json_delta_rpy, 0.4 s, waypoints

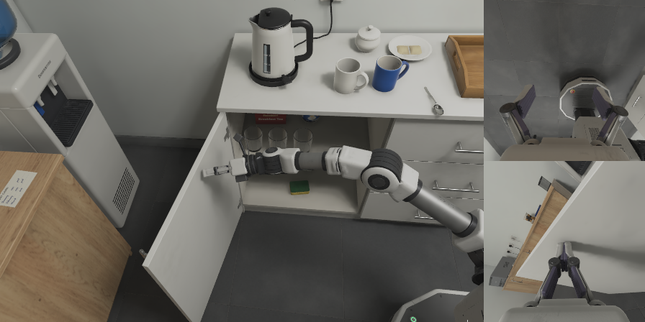R 896 -401 740, 97 16 -17, -5 -59 -81, 0. L 563 248 780, 0 0 -100, 0 -100 0, 96. Camera 612 232 1672, 15 -59 -80, -99 -13 -9

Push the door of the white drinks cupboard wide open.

{"right": {"position": {"x": 18.8, "y": -3.5, "z": 0.0}, "rotation": {"roll": 1.5, "pitch": -4.1, "yaw": -3.0}}, "left": {"position": {"x": 0.0, "y": 0.0, "z": -0.4}, "rotation": {"roll": -0.1, "pitch": 0.0, "yaw": 0.0}}}
